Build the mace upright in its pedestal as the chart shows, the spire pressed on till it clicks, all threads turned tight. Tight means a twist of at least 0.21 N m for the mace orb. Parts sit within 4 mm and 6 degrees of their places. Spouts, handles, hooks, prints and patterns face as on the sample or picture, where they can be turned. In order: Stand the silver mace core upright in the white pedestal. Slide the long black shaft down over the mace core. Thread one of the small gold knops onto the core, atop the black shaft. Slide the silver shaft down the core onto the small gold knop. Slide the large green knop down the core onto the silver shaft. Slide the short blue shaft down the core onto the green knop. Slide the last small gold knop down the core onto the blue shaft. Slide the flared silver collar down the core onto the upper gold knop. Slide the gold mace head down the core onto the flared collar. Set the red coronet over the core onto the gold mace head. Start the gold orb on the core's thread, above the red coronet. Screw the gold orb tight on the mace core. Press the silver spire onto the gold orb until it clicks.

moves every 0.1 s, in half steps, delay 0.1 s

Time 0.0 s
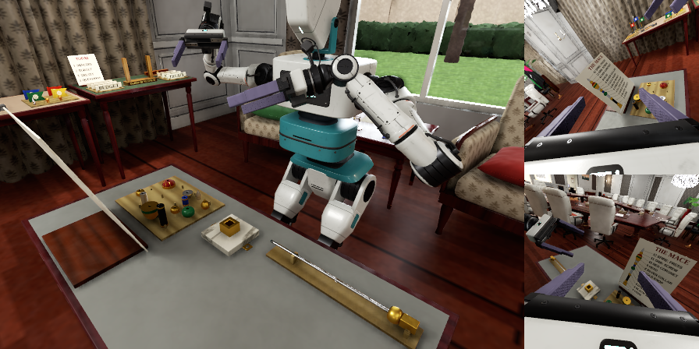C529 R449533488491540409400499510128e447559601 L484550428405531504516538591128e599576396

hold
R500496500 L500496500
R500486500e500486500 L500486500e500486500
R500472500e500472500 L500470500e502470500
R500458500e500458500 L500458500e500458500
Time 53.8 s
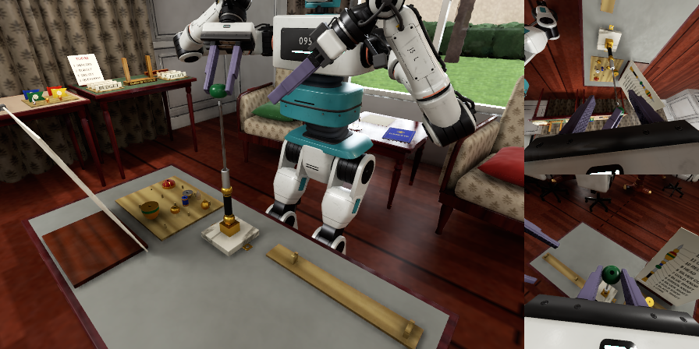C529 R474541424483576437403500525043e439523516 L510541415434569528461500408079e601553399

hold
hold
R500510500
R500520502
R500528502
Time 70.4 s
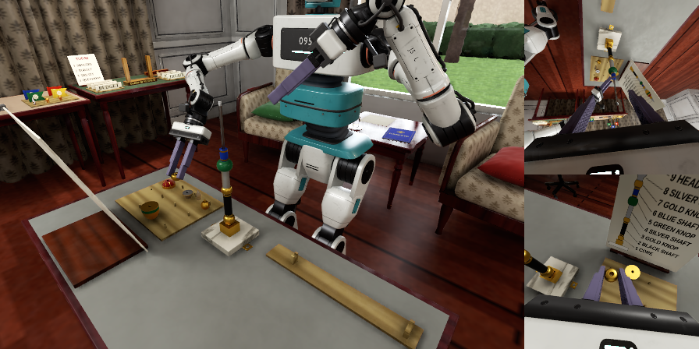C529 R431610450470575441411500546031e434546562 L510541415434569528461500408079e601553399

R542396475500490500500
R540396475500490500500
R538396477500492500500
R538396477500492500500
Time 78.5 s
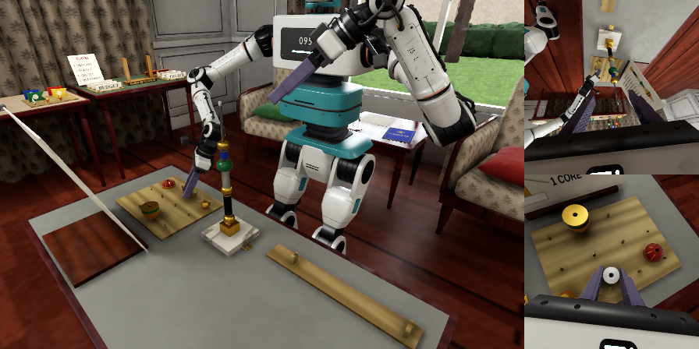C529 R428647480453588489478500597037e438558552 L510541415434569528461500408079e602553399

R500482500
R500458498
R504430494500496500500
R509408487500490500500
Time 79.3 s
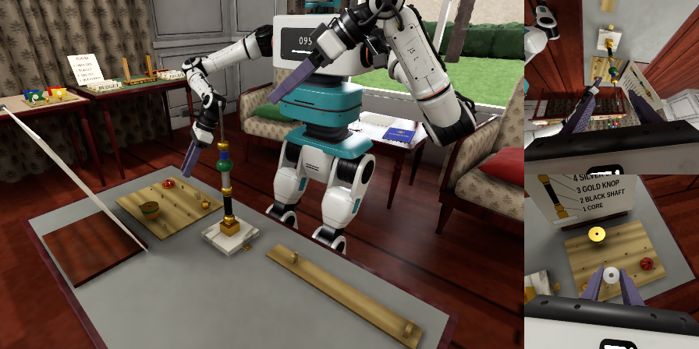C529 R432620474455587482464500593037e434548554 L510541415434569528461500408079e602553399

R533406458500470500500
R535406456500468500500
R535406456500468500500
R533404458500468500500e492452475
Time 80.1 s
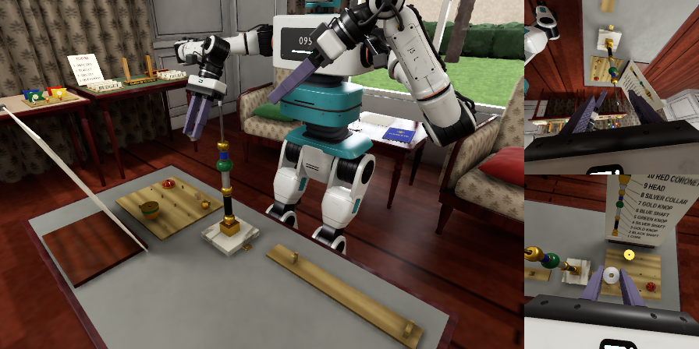C529 R447578456468588464425500566037e430530545 L510541415434569528461500408079e602553399

R535404458500468500500
R535404458500470500500
R535406458498470500500
R535408456498470500500
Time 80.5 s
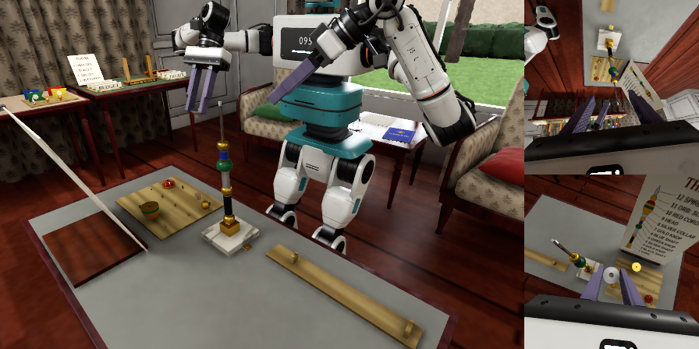C529 R455557447477588458412500547037e431521537 L510541415434569528461500408079e602553399

R541414453500470500500
R548426443500474500500
R557456432498482500500
R559486428498490500500
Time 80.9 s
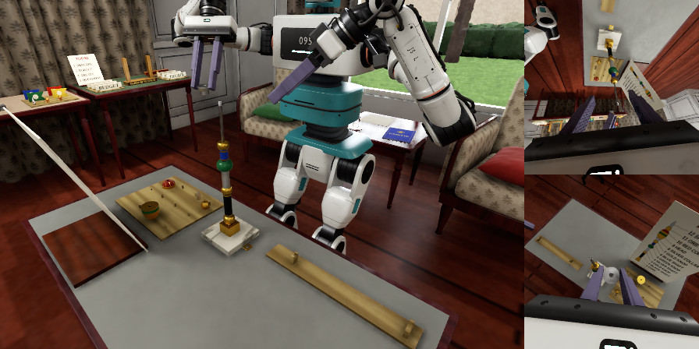C529 R464540436486588454404500528037e435512526 L510541415434569528461500408079e601553399

R550504439
R535506458e523492461
R517504479e511496483
Re502496498
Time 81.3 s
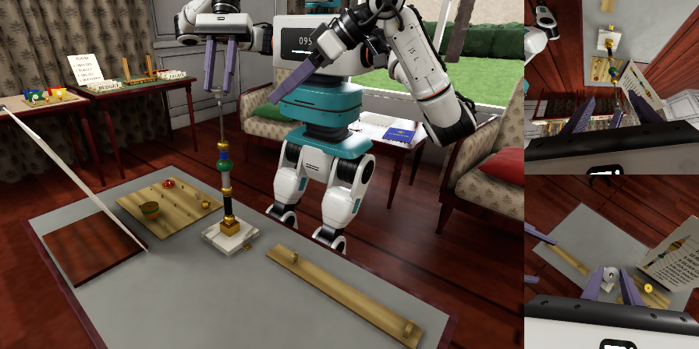C529 R474540424488588453403500525037e441509513 L510541415434569528461500408079e601553399

hold
hold
hold
R500512500
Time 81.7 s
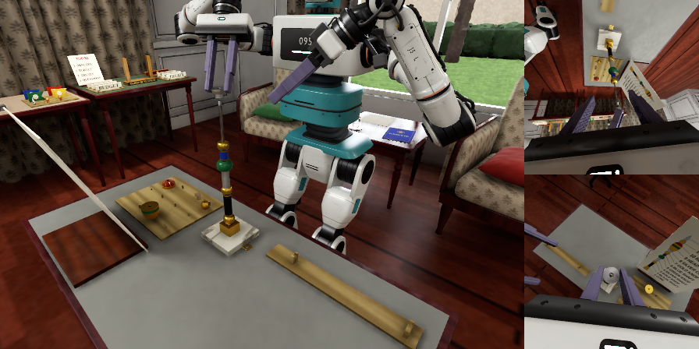C529 R474540424488587453403500525037e442509513 L510541415434569528461500408079e601553399

R498522500
R498528500
R500534500
R500558500
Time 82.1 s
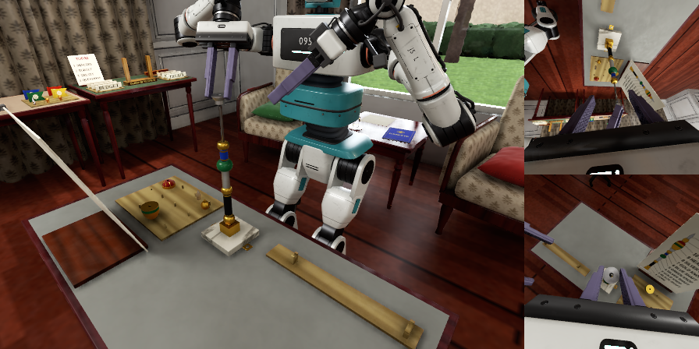C529 R474545424488587453403500525037e441511513 L510541415434569528461500408079e601553399

R500578500
R500588502
R500586500
R500566500
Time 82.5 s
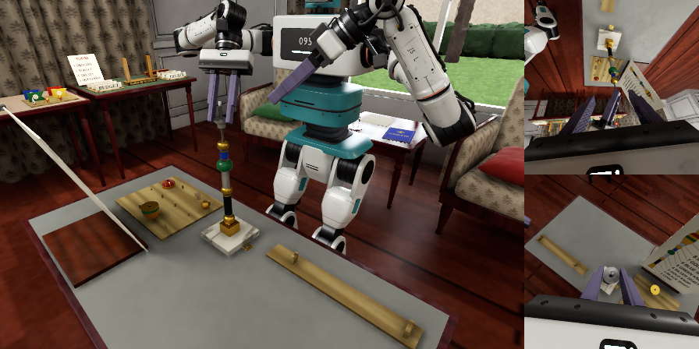C529 R474559424488587453403500525037e439519515 L510541415434569528461500408079e601553399

R500542500
R500520502
hold
hold
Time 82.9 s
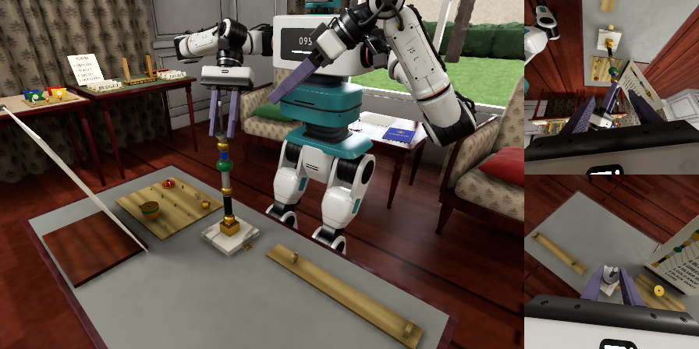C529 R474569424488587452403500525037e439525516 L510541415434569528461500408079e601553399

hold
R500502500502500500540
R500502500502500500540
R500502500502500500540
R500502500500500498540
R500500500500500498521
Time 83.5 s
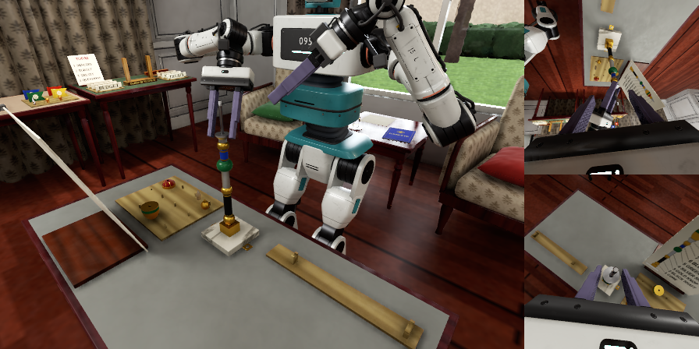C529 R474570424488587453403500525058e439525515 L510541415434569528461500408079e601553399

R500500500500500500500
R503498510
R508494531
R500500552500502500500
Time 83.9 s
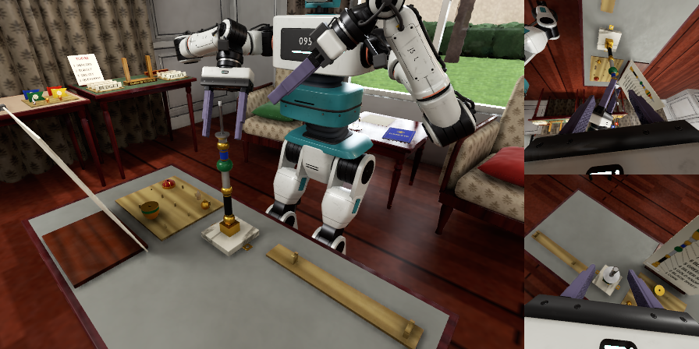C529 R474570425488587453403500525079e439525516 L510541415434569528461500408079e601553399

R485518567498506502500
R460540561496512504500
R435560540494516504500
R420572520494518504500
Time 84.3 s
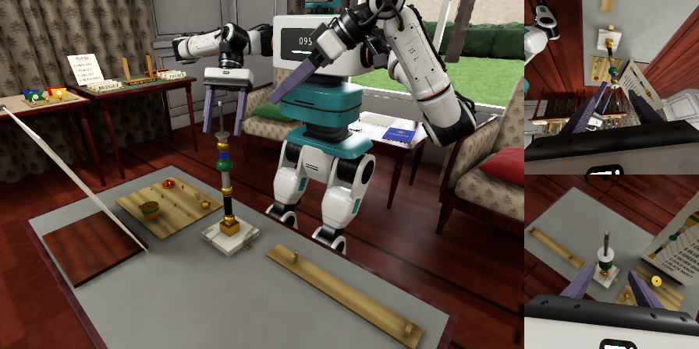C529 R471573437484586452404499529079e434527527 L510541415434569528461500408079e601553399

R415578516494518504500
R413576516492518503500
R415574516492518505500
R415574516492518505500
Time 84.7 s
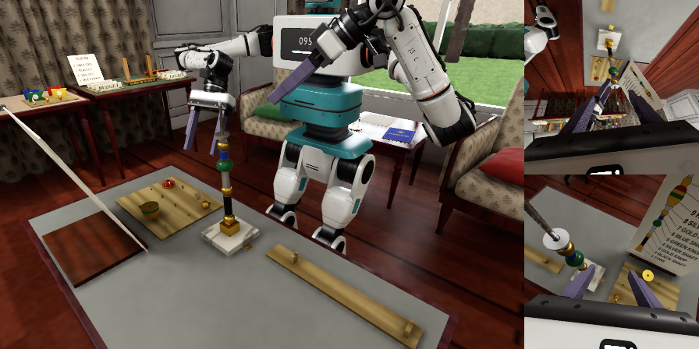C529 R453589441476583450409499542079e432536541 L510541415434569528461500408079e601553399

R415574516492518505500
R415576518494518506500
R417574516492518505500
R417574516492518505500
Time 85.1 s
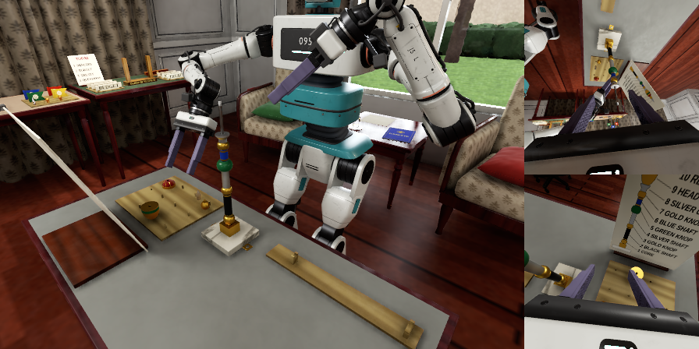C529 R436604445467579449415499552079e432543550 L510541415434569528461500408079e601553399

R415574518492518503500
R415574518492518503500
R419574514492518505500
R437568508494514504500
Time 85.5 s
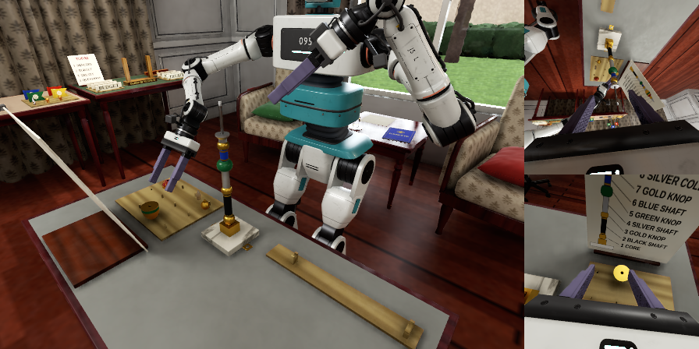C529 R415622449457575450424500565079e435549554 L510541415434569528461500408079e601553399

R462556501498508502500
R482536497
R494516498
hold
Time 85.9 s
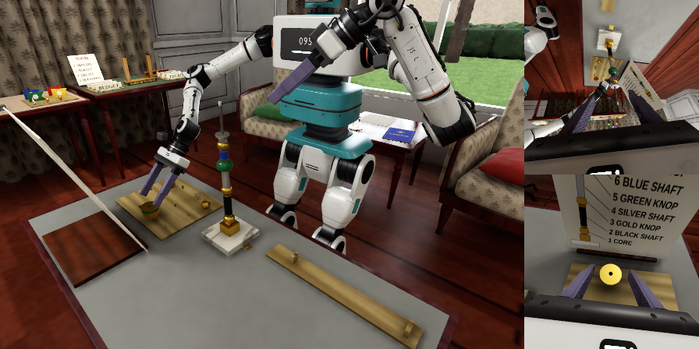C529 R406635450452573451428500570079e437555551 L510541415434569528461500408079e601553399

hold
R498518496
R494536494
R492542493
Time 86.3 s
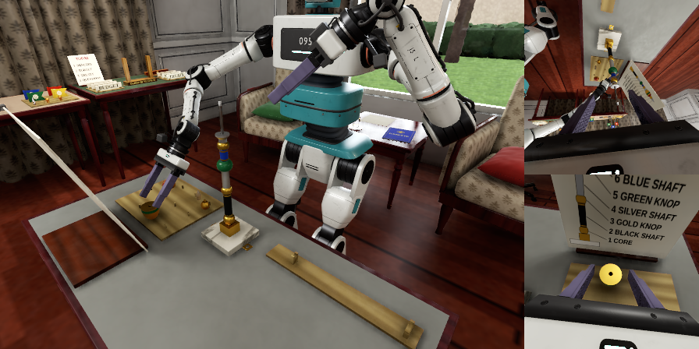C529 R405636449452573451428500570079e437556551 L510541415434569528461500408079e601553399

R494534494498500502500
R496520496
hold
hold
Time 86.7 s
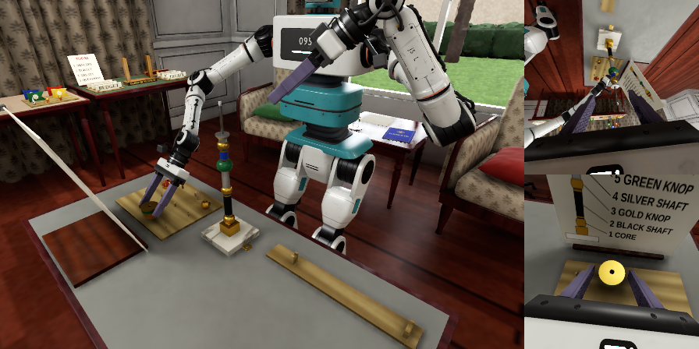C529 R404644448452572450428500570079e440560548 L510541415434569528461500408079e601553399

hold
R500500500500500500460
R500500500500500500460
R500500500500500500460
hold
R500500500500500500460
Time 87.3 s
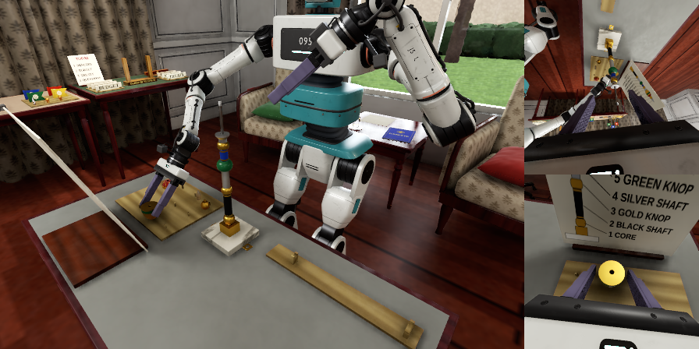C529 R404644448452572450428500570062e440560548 L510541415434569528461500408079e601553399

R500500500500502500490
R500490500500500500490
R500470500500500500490
R502440498500500500500
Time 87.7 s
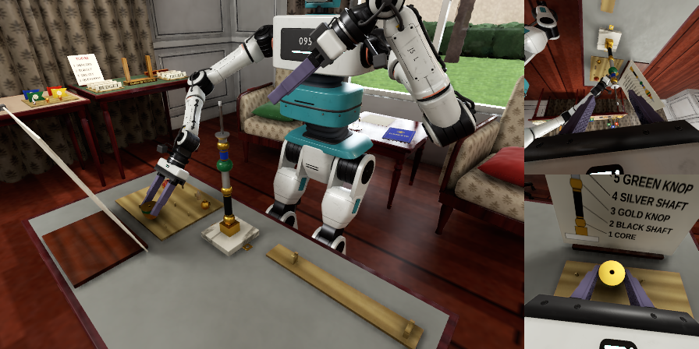C529 R404643448452572451429500570056e439560548 L510541415434569528461500408079e601553399

R510412495500498500500
R521398491500492500500e475446516
R533396488500488500500
R543398485500488500500
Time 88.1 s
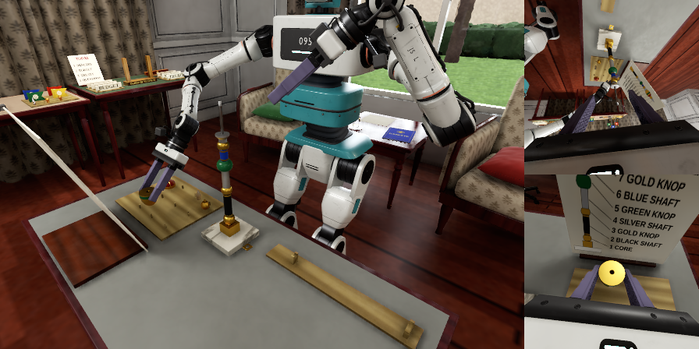C529 R407626447453572450427500568056e435551551 L510541415434569528461500408079e601553399

R549400481500486500500
R550400479500484500500
R552400480500484500500
R551400482500484500500
